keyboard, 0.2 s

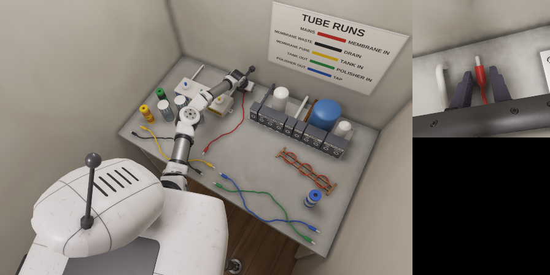R 63 1157 913, 26 88 41, 84 1 -55, 28. Base. Camera 1993, -13 87 47, 99 15 0

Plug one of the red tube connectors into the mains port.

> x28
